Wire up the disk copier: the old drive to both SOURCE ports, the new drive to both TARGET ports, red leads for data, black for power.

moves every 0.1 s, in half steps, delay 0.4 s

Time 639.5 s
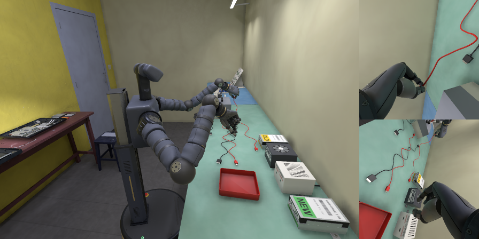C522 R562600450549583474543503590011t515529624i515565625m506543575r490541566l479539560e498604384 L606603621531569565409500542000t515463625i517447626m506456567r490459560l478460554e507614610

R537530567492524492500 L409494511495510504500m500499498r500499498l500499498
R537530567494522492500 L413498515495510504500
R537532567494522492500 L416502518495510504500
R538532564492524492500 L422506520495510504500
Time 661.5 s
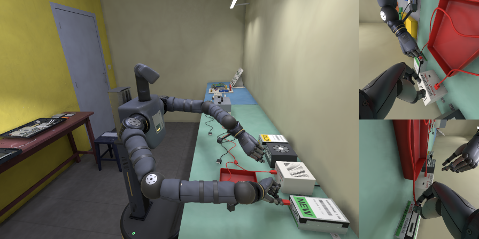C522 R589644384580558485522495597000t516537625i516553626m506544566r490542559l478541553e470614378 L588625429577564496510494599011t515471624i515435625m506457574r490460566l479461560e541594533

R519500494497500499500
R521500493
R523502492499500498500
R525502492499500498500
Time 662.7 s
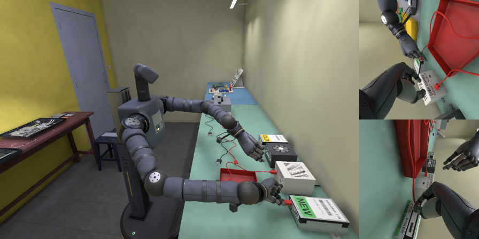C522 R591644384580558486520496598000t516537625i516552626m506545563r490543556l478542551e474614380 L587625429577564496510494599011t515471624i515435625m506457574r490460566l479461560e541594533

R500500500t499498499i500505500m500499507r500498506l501499503
R501500502501500502500t498493499i498511499r500498508l501498507
R501500502t499492500i498512500r500498507l501498506
R498500501t499492500i498510500m500500502r500499505
R495500498i499504500m500500502r500500502l500499502 L499500498
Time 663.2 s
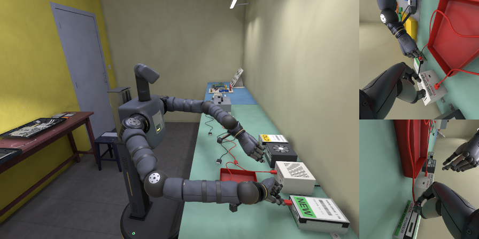C522 R591643384580558486520496598000t517537625i517553626m506545563r490543556l478542551e473613379 L588625429577564496510494599011t515471624i515435625m506457574r490460566l479461560e541594533

R491494499t500499500m500500502r500500501l500500502
R490486502t500501500m500500502e487488490
R490474502m500500502e486482488
R491462504t500505500i500497500m500500502e489482489 L500498504
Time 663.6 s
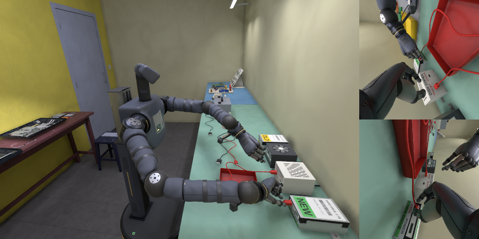C522 R591644384580559486520496598010t515529624i515564625m506544570r490540565l479539558e473613379 L588625430577564496510494599011t515471624i515435625m506457574r490460566l479461560e541594533

R494456502t500505500i500496500e492482492
R498456501t500505500i501496500e498480494
R500462500t500504500i501496500
R500474500t500504500i501496500
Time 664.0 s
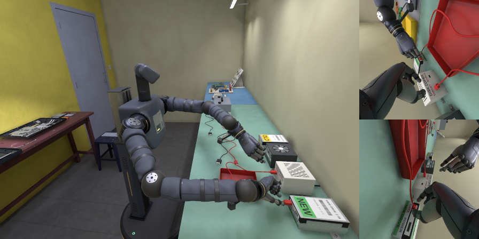C522 R589641384580559486520496598011t515528624i515565625m506544573r490540566l479539560e470611377 L588625429577564496510494599011t515471624i515435625m506457574r490460566l479461560e541594532

R500486500t500504500i500496500
Rt500504500i500496500
Rt500504500i500496500 L500500500
Rt500504500i501495500
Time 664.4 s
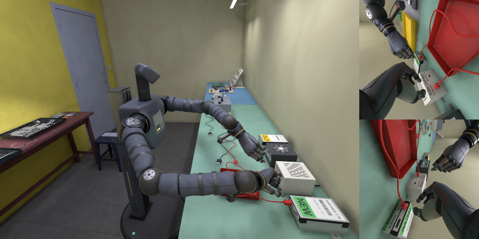C522 R588632384580559486520496598004t515534624i516561625m506544574r490540566l479539560e469607376 L588625429577564496510494599011t515471624i515435625m506457574r490460566l479461560e541594533

Rt500505500i501495500 B499500500
Rt500502500 B490500500
Rt500506498i500494498m500500499r500500499l500500499 B476500500
Rt500510496i501490496m500500497r500500497l501500497 L494496501500500500500 B462500500
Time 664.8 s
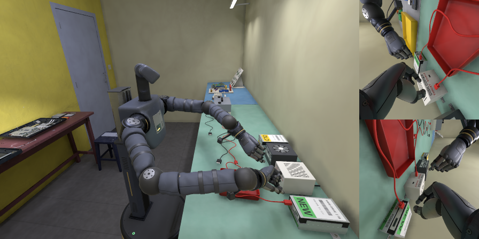C522 R588630384580559486520496598000t515538624i516556625m506544574r490540566l479539560e470607376 L588625429577564496510494599011t515471624i515435625m506457574r490460566l479461560e541594533

Rt500506498i501494498 B455500500
Ri501496499m500500497r500500497l501500497 B457500500
Rm500500497r500500497l500500498 B469500499
R509508501500500500500t501504499m500500497r500501498l500501498 L509506501 B486500500
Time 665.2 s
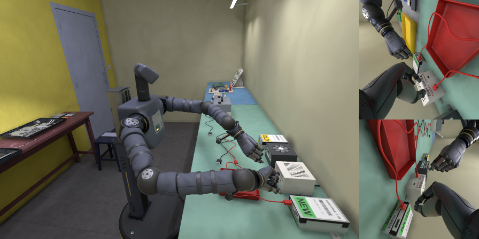C522 R583631385579560486520496598000t515541625i516552626m506544574r490540565l478539559e461607378 L583627431576565497510494599011t515471624i515435625m506457574r490460566l479461560e532594535

L513510499
R508506499
Rt500504498
hold
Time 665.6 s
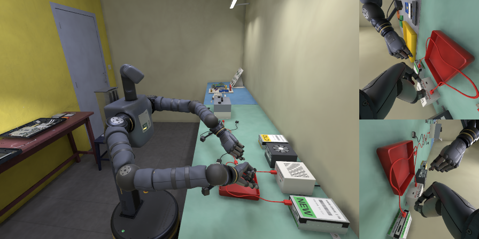C522 R564629390580558486520496598000t515542624i517553626m506544570r490540561l479539556e447607381 L565624435577564496510494599011t515471624i515435625m506457574r490460566l479461560e518594538

hold
Ri500496499
hold
hold
